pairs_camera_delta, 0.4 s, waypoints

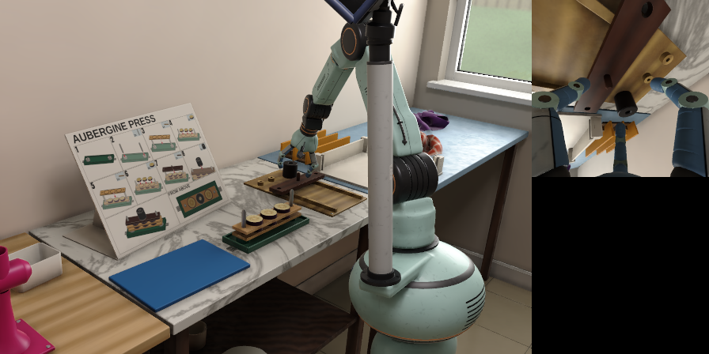R 106 -44 1924, -22 71 67, -70 -59 39, 96, tips 0 -56 146, 48 28 147, -48 28 147. Base. Camera 721, 5 -93 -36

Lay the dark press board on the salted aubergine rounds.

position x=-3 y=+40 z=+16 rotation rx=-21.3 ry=+2.6 rz=-9.9 grip=+1 thumb thumb_x=+0 thumb_y=+0 thumb_z=+0 index index_x=+0 index_y=+0 index_z=+0 middle middle_x=+0 middle_y=+0 middle_z=+0 | base forward=+0 left=+0 turn_left=+0.0
